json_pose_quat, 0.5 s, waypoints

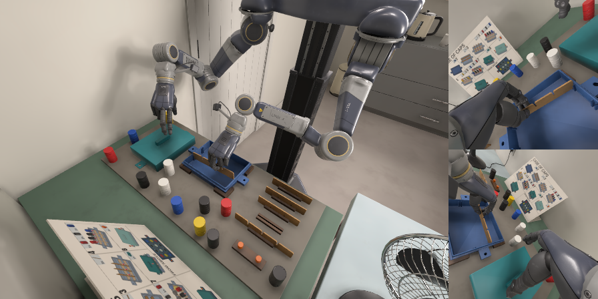R 497 -277 171, 0 -1 -100, 82 58 0, 96, tips 15 -12 123, 23 106 124, 6 106 125, -10 40 66, -21 39 59. L 488 -62 72, 5 0 -100, -100 2 -5, 0, tips 16 -41 124, 24 -54 125, 7 -53 124, -10 -43 57, -21 -40 53. Base. Camera 888 269 656, -57 -43 -70, -62 79 2
{"right": {"position": [0.497, -0.277, 0.171], "rotation": [0.001, 0.460, 0.888, -0.003], "gripper": 0.096, "thumb": [0.015, -0.012, 0.123], "index": [0.023, 0.106, 0.124], "middle": [0.006, 0.106, 0.125], "ring": [-0.010, 0.040, 0.066], "little": [-0.021, 0.039, 0.059]}, "left": {"position": [0.488, -0.062, 0.072], "rotation": [0.018, -0.698, 0.715, -0.020], "gripper": 0.000, "thumb": [0.016, -0.041, 0.124], "index": [0.024, -0.054, 0.125], "middle": [0.007, -0.053, 0.124], "ring": [-0.010, -0.043, 0.057], "little": [-0.021, -0.040, 0.053]}, "base": [0.000, 0.000, 0.000]}

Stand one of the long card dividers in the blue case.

{"right": {"ring": [-0.010, 0.040, 0.067]}, "left": {"position": [0.487, -0.061, 0.046], "rotation": [0.018, -0.699, 0.715, -0.020], "thumb": [0.018, -0.060, 0.116], "index": [0.022, -0.045, 0.122], "middle": [0.006, -0.045, 0.120], "ring": [-0.010, -0.043, 0.056], "little": [-0.020, -0.039, 0.053]}}
